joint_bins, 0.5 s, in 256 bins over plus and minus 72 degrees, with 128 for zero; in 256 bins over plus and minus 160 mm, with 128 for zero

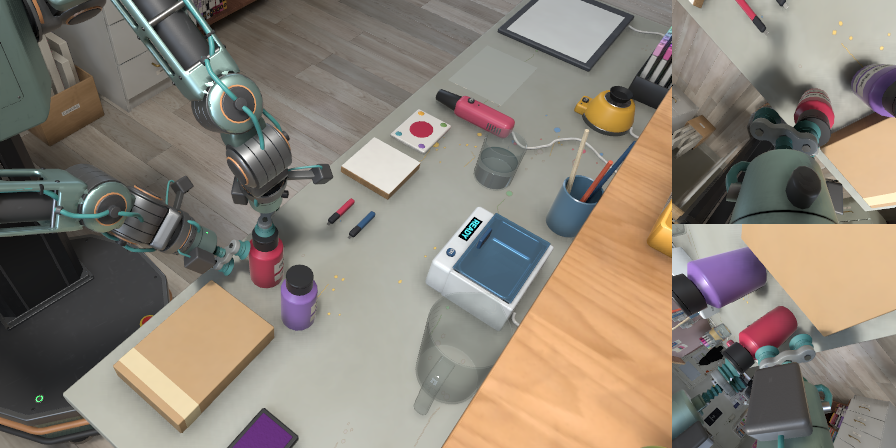R joints 101 -8 61 88 25 17 37, 530 211 58, 38 59 -72, -39 -61 -70, 40. L joints 134 -11 -9 98 -2 -47 -139, 536 279 122, -18 21 -96, 61 -75 -28, 40. Torso joints 628. Camera 996 -102 821, -41 49 -77, 71 70 7

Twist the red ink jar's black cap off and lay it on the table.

125 124 126 120 127 125 126 0 123 129 127 127 129 131 130 0 128
